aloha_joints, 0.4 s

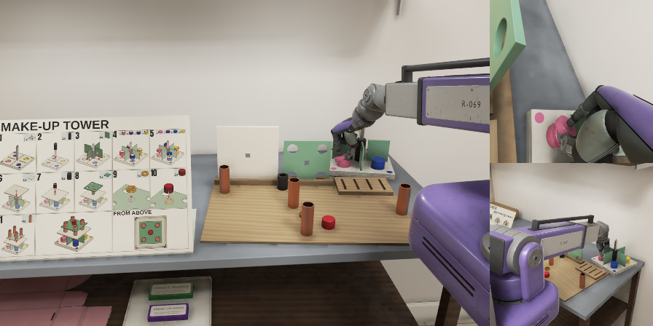R joints -2 77 128 14 -40 -39, 751 61 58, 10 -16 -98, 86 51 0, 0, tips 16 36 120, 16 65 123, 7 33 79, -8 29 70, -17 31 62. Torso joints 695. Base. Camera -376 524 538, 91 -13 -39, -14 -99 -1
[-0.040, 1.344, 0.128, 0.236, -0.697, -0.684, 0.00, 0.016, 0.036, 0.120, 0.016, 0.065, 0.123, 0.007, 0.033, 0.079, -0.008, 0.029, 0.070, -0.017, 0.031, 0.062, 0.695, 0.000, 0.000, 0.000]

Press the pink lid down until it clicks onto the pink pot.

[-0.040, 1.343, 0.121, 0.203, -0.689, -0.632, 0.11, 0.015, 0.026, 0.121, 0.015, 0.069, 0.123, 0.006, 0.035, 0.086, -0.009, 0.031, 0.077, -0.018, 0.033, 0.068, 0.695, 0.000, 0.000, 0.000]
